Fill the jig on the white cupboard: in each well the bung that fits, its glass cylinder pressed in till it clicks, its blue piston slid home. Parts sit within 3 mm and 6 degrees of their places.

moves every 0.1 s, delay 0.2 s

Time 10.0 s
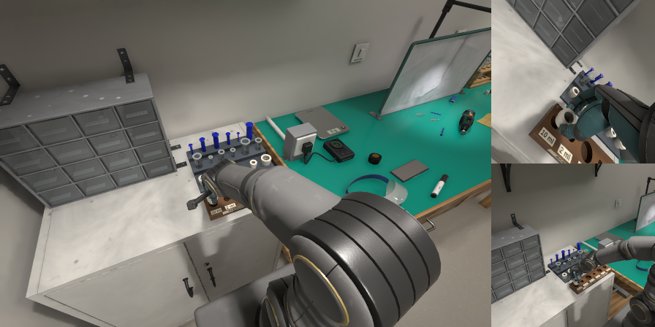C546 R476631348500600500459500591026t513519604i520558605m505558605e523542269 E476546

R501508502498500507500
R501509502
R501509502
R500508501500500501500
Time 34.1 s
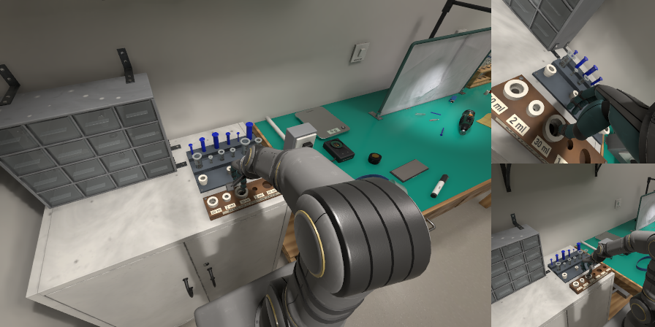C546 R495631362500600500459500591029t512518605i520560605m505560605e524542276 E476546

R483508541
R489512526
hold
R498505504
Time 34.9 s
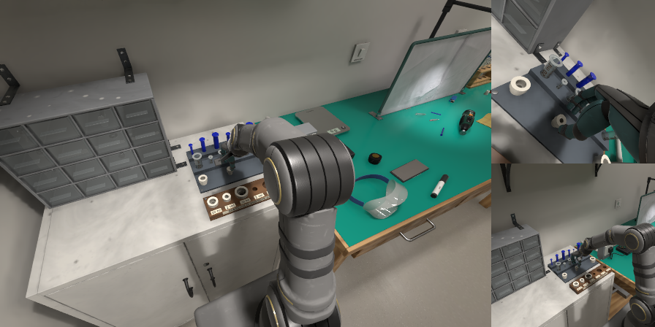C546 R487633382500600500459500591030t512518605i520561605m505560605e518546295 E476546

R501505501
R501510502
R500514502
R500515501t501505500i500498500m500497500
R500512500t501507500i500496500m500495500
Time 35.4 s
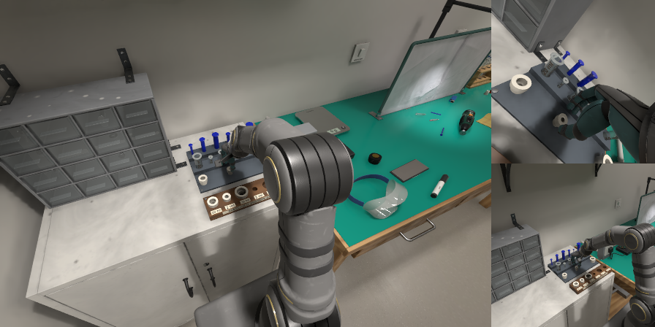C546 R487634383500600500459500591030t512518605i520561605m505560605e518546296 E476546

R501508500i500496500
R500504500t500505500i500495500m500495500
Rt500505500i500495500m500495500
Rt500500499i500495500m500501500
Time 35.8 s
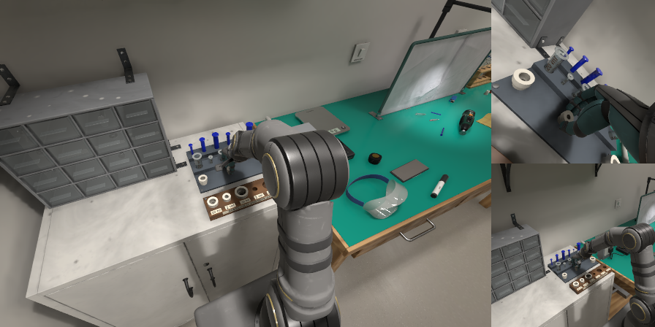C546 R487638383500600500459500591020t513524605i520557605m505556605e518547298 E476546

R501499500t500504499i500499500m500499500
R502494499t500508497i499499499m500497498
R505486496t500507498m500497499
R515476487t500505499m500498499
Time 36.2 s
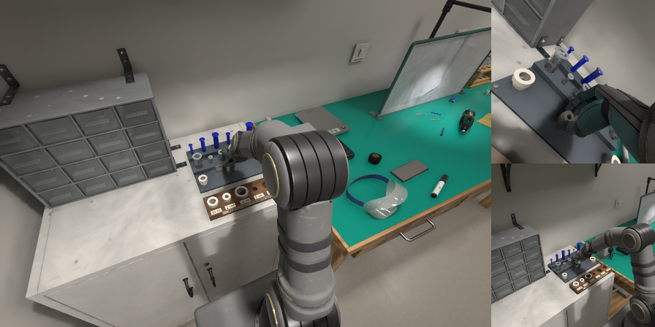C546 R487638383500600500459500591017t513525605i520554606m506555605e518547298 E476546

R525471476
R536473466t501504499
R541480460t501505499i500497499m500497499
R541491460
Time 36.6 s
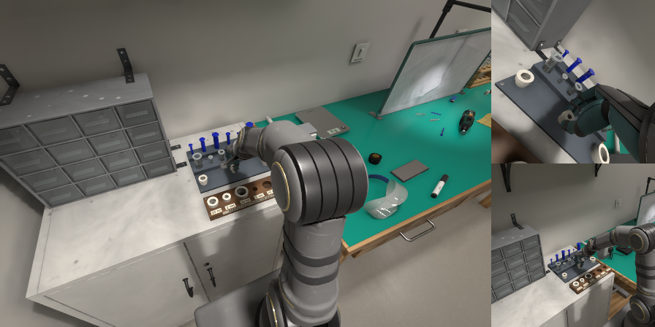C546 R492631378500600500459500591016t513526604i520555605m506555605e520545291 E476546

R537500464t501506498
R527508474t501507498
R517511484
R508509493
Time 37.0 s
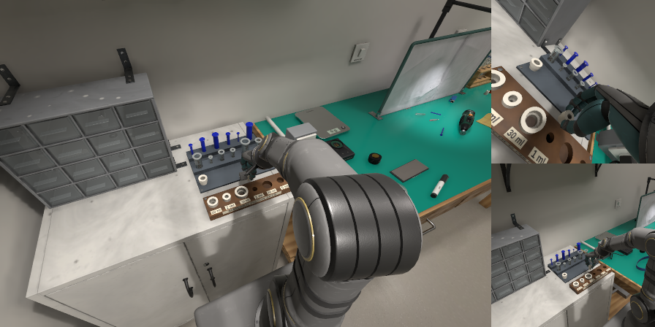C546 R504628365500600501459499591016t513527604i520555605m506555605e524542276 E476546

R504505498
hold
hold
hold
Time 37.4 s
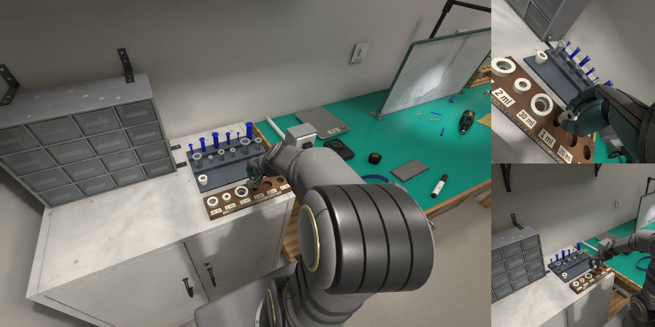C546 R508631362500600500459500591015t513527604i520555605m506555605e524542273 E476546

R500503500501500499500
R501506499501500498500
R501509499
R500510500501500499500
R500509501
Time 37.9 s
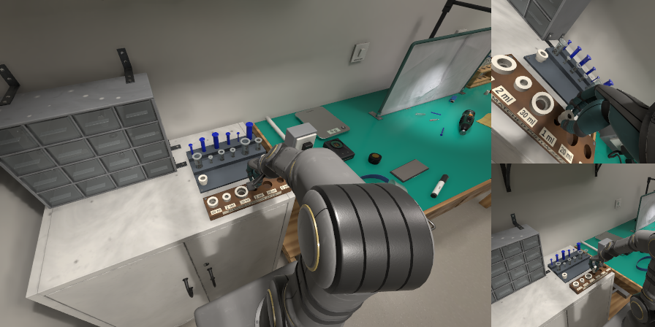C546 R508632362501600501459500591015t513527604i520555605m506555605e524542273 E476546

R500508501
hold
R500503500
hold
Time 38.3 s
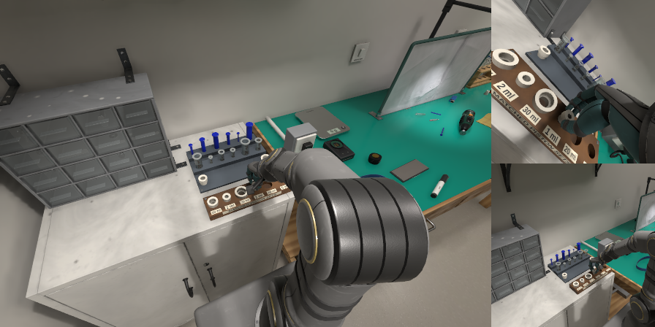C546 R508634362502600502459499591015t513527604i520555605m506555605e524542275 E476546

hold
hold
R500501501t500504499
Rt500501500i500499500m500499500
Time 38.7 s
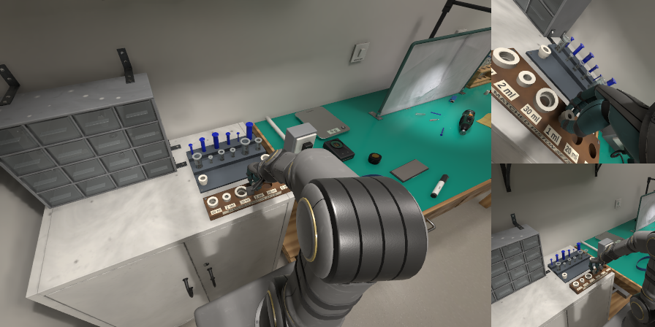C546 R508635362502600502459499591015t513527604i520555605m506555605e524542275 E476546

Rt500499500i500501500m500501500
R500499501t500499500i500502500m500502500
R500494501t500498500i500502500m500502500
R500488501t500498500i500503500m500503500
R500486501t500494500i500505500m500505500
R500488501t500503500i500498500m500497500
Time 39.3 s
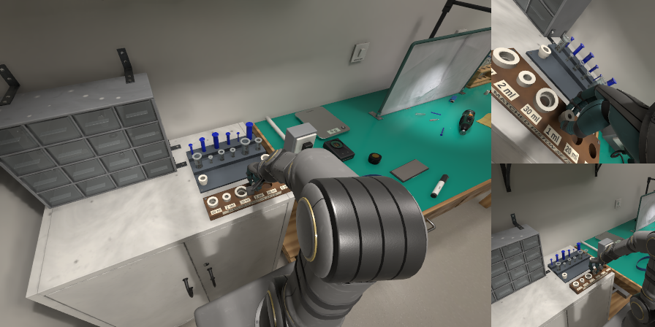C546 R508635362502600502459499591019t513525604i520556605m506556605e524542275 E476546

R500491501499500501500t500505500
R500493502498500502500
R500495502t500505500i500496500m500495500
R500497501t500504500i500496500m500495500
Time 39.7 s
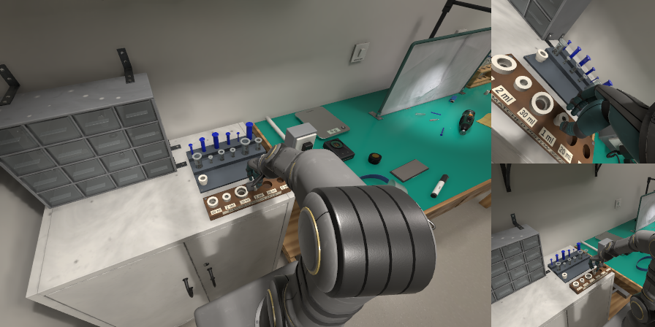C546 R508631362502600502459499591019t513525605i520557605m506556605e524542273 E476546

R500498501t500504500i500496500m500495500
Rt500504500i500496500m500495500
Rt500504500i500496500m500495500
Rt500504500i500496500m500495500
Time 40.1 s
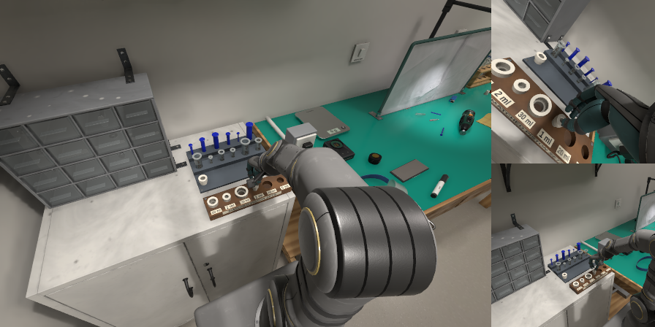C546 R508629362500600500459500591009t513530605i520552605m506550605e524542273 E476546

R500502500t500505500i500496500m500495500
R500503500i500496500m500496500
R500505500i500496500
R500505501i500495500
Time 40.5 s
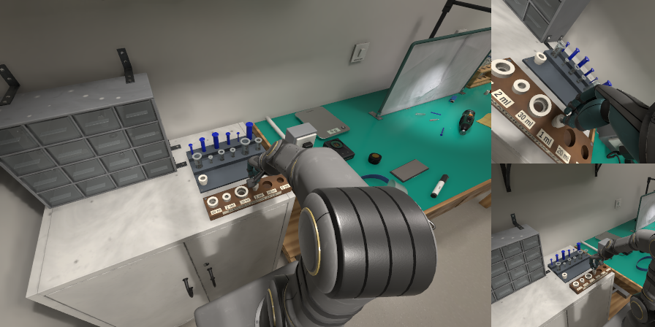C546 R508629362500600500459500591000t513535605i520548605m506544606e524542273 E476546

R500508501t500505498i499499499m499497498
R500509501
R501511501
R501511501t500505499i500499500m500497499
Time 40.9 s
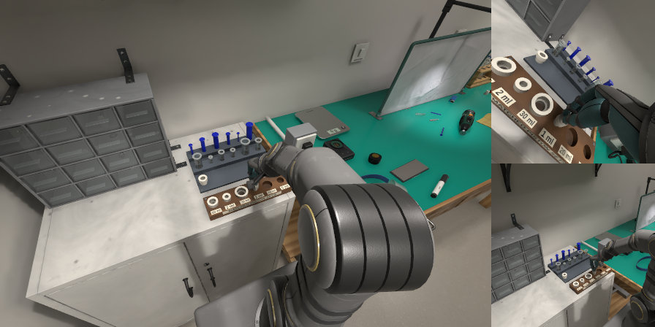C546 R508631362500600500459500591000t513536605i520544605m506543606e524542274 E476546

R501513500t500506498i500497500
R501513500t501510497i499496499m500495498
R500512500t501511495i499495498m499494497
Rt500510496i499496498
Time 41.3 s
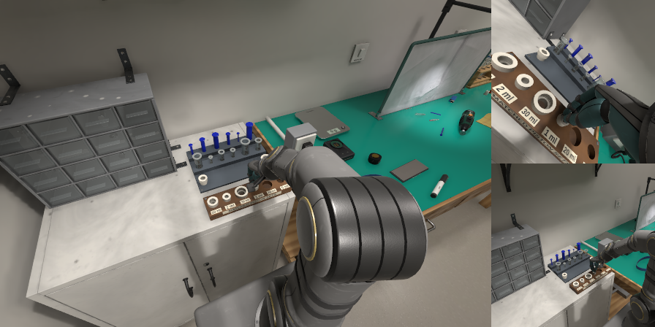C546 R508634362500600500459500591000t513537605i520545605m505542605e524542276 E476546

R500504500t500510496
R499499501
R499492501t500505498i499497499m500499499
R499487501t499497500i500501500m501504500
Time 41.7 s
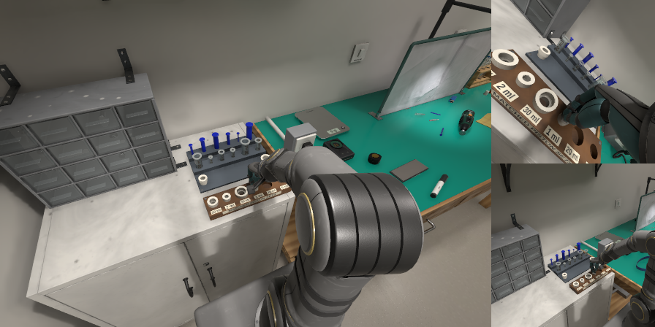C546 R508635362500600501459499591000t514538604i520545605m505541605e524542277 E476546

R500488501t499492500i500504500m501508500
Rt499492500
R501498501
hold
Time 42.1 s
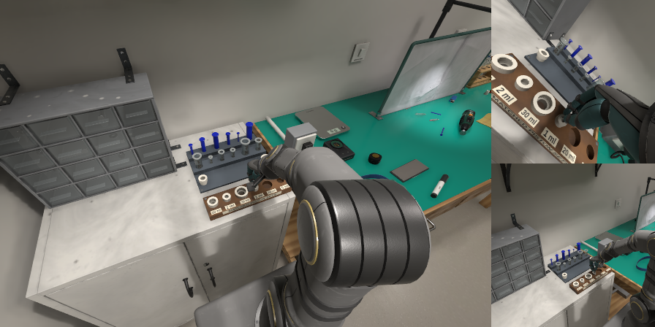C546 R508632362500600500459500591000t513536604i520546605m505545605e525542274 E476546

hold
hold
R502498508500501500500t500494500i500507500m500506500
R505496518500502500500t500488500i500512500m500512500
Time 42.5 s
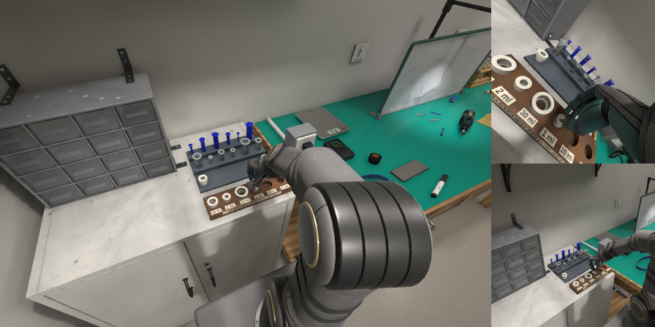C546 R508632362500600500459500591006t512530604i520549605m506549605e525542274 E476546

R511494534500503500500t500484500i500516500m500516500
R516492547500503500500t500485500i500514500m500514500
R520492557500503500500
R521494561500503500500
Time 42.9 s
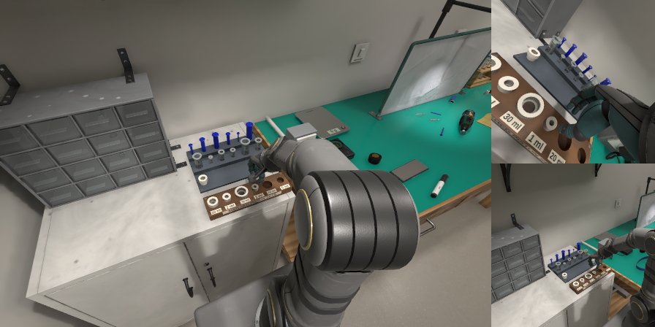C546 R510630369500600500461500592033t512517604i520562605m506562605e524542278 E476546

R520500558500503500500
R517505552501503500500
R512510537501503500500
R508512522501503500500
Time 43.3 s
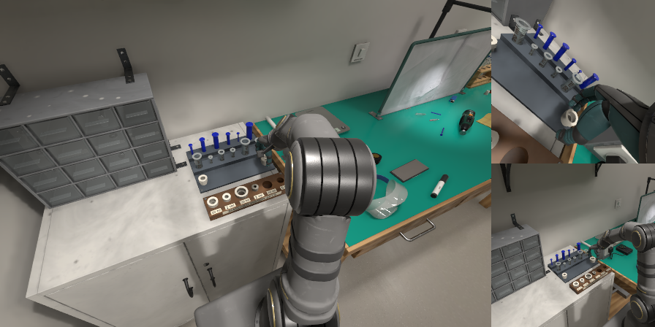C546 R516629387500600499464501593046t512510604i520568605m506568605e524545293 E476546

R504510510
hold
R500502501500501500500
hold
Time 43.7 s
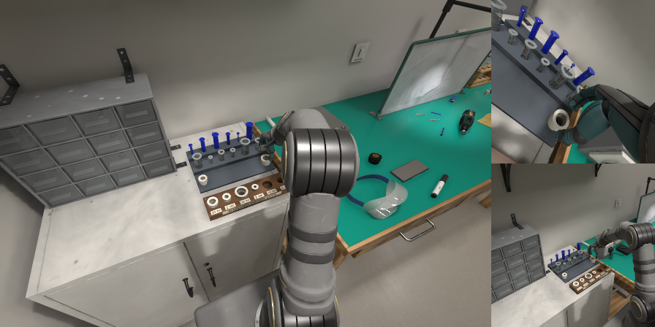C546 R519632395500600500467500594046t512510604i520568605m506568605e524549302 E476546

hold
hold
R499505502
R499510503
R499514503
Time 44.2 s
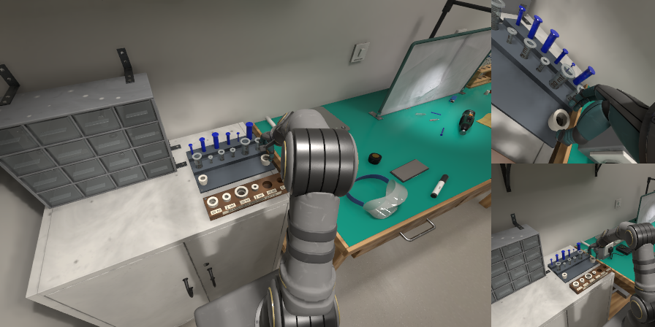C546 R519633395500600500468500595046t512510604i520568605m506568605e524549303 E476546

R499515502t500504500i500497500m500498500
R499512500t500506500i500495500m500495500
R500508500i500495500
Rt500504500i500495500m500496500
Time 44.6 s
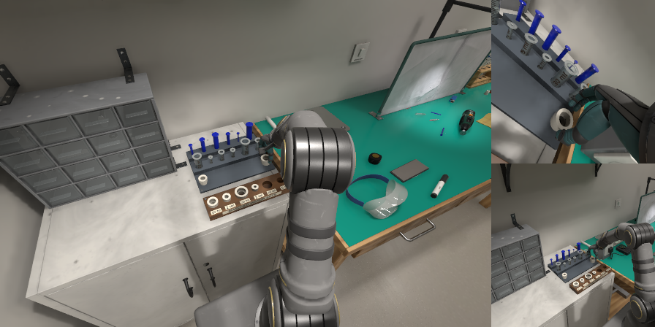C546 R518636396500600500468500595045t512510604i520568605m506568605e524550305 E476546

Rt500504500i500496500m500496500
Ri500496500m500496500
R500499500t500499500i500501500m500498500
R500493498500499500500t501503500i500499500
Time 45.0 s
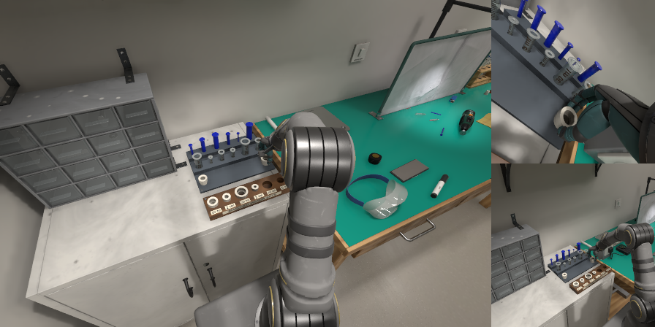C546 R518638396500600500468500595034t512515604i520562605m506563605e524551306 E476546

R500485494500498500500t501507499i499498500
R499476480500497500500
R499471465500497500500t500507499i500496499m500497499
R499474451500497500500m500496499
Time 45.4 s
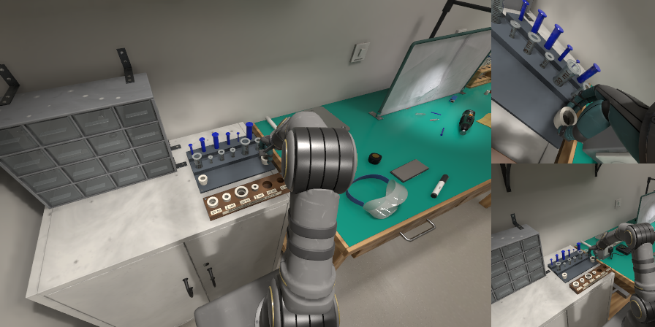C546 R518636395500600500467500594032t513517604i520561605m506562605e524550304 E476546

R499480443500497500500
R499491443500497500500
R499500448499497500500
R500508463499497500500
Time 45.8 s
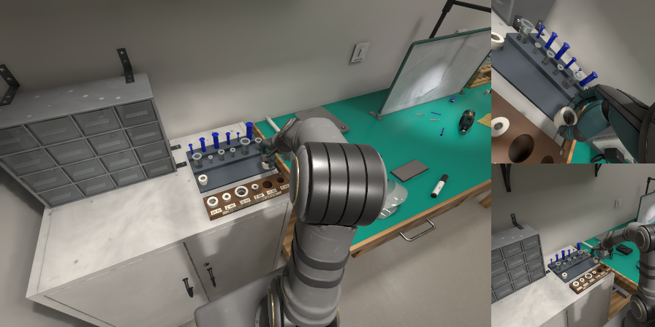C546 R518628379500600501463499593031t512517604i520560605m506561605e524544290 E476546

R500511477499497500500
R500509490
hold
hold
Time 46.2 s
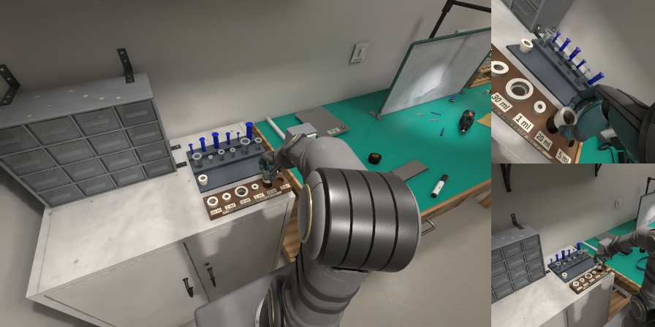C546 R518630367500600500460500592030t512517604i520560605m506561605e525542278 E476546

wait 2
R501503501499500500500
R501506501
R501509501498500501500
R500509501
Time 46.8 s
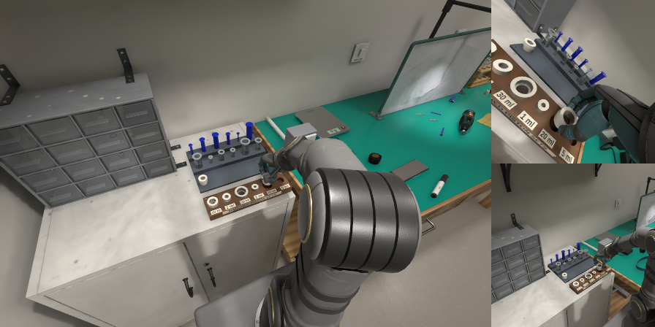C546 R518631367500600500460500592030t512517604i520560605m506561605e525542278 E476546

R500509500
R500508500500500500500
hold
hold
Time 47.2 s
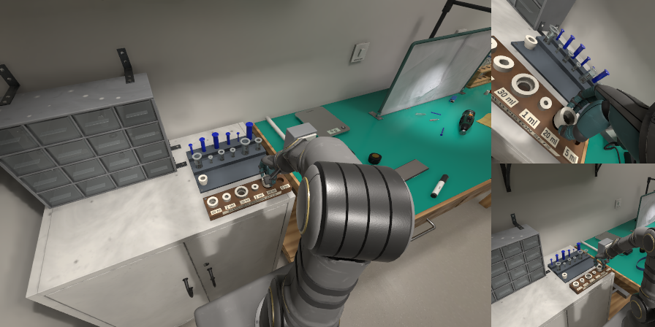C546 R518633367499600498460501592030t512517604i520560605m506561605e525542280 E476546

hold
hold
R500502501t500503500i500499500m500498500
Rt500499500i500500501m500500501
Ri500501500m500501500
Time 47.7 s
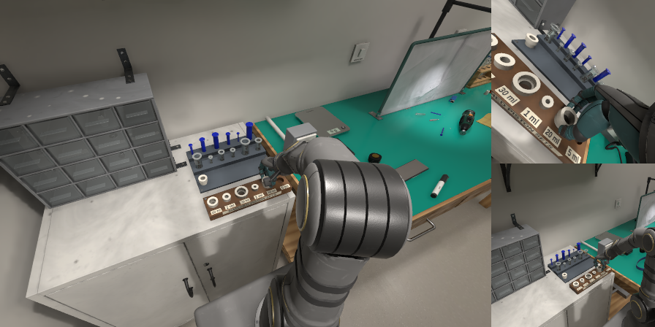C546 R518635367499600499460501592030t512518604i520560605m506561605e525542281 E476546

R500499501t500498500i500502500m500502500
R500493500t500498500i500503500m500503500
R500488501t500497500i500503500m500503500
R500486500t500494500i500506500m500506500
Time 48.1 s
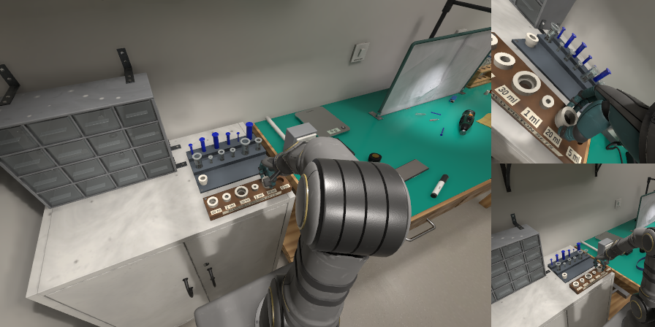C546 R518635367499600498460501592034t512516604i520562605m506562605e525542281 E476546

R500488501t501503500i500497500m500497500
R501491500501500499500t501508500i500491500m500490500
R501493501t501504500i500496500m500496500
R501495500t500506499i499498499m499498499
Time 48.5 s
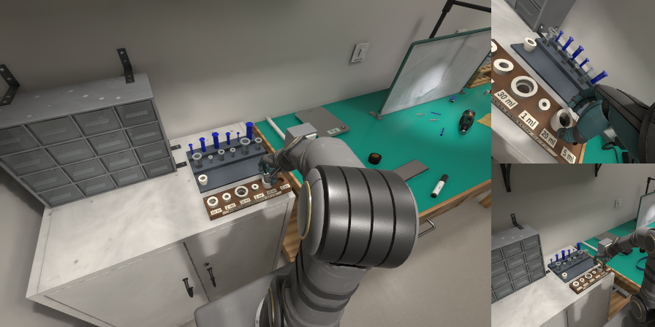C546 R518631366499600499460501592040t512513604i520565605m506566605e525542279 E476546

R500497501501500500500t500501500i500498500m500497500
Rt500503500i500496500m500495500
Rt500503500
R500501500t500504500i500497500m500497500
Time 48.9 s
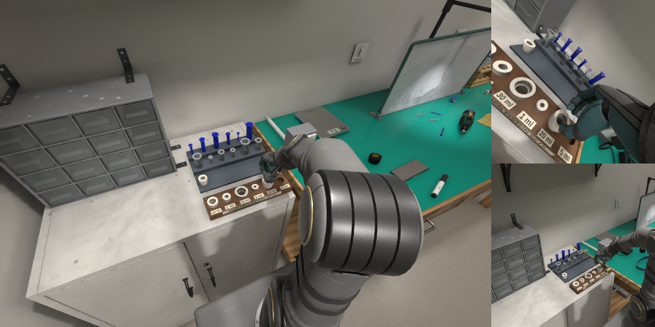C546 R518629367500600500460500592026t513520604i520558605m505558605e525542277 E476546

R500502500
R500504500t500502500m500498500
R500505501t500500501m500499500
R500508501t500501500
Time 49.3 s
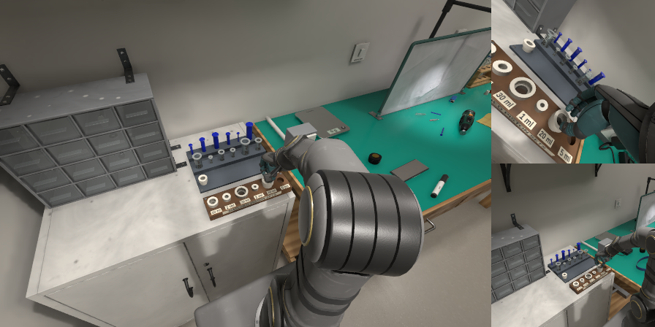C546 R518630366500600500460500592019t513523604i520555605m506554605e525542277 E476546

R500510501t500506499i499497500m500497499
R500512500t500501500i500499500m500501500
R501512500
R501513500i500501500
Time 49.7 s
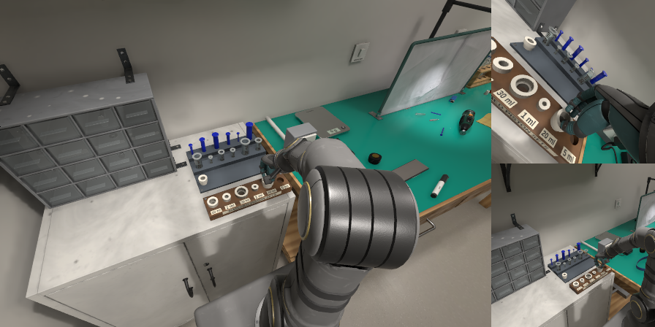C546 R518632367500600500460500592016t513525604i520554605m506553605e525542279 E476546

R501514500t499498500
R501513500i500502501
Rt499497501m500503502
R500505500i500502501
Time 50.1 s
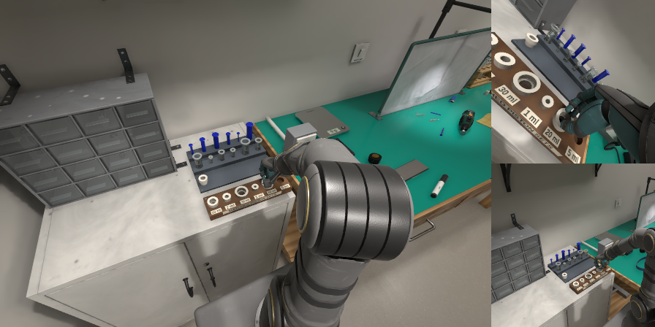C546 R518635367500600501460499592014t513526604i520553605m505553604e525542281 E476546

R500500501t499493501i500504501m500504501
R500494501t499492501m500505501
R500489501t499491501i500505500
R500488501t500497500i500502500m500502500
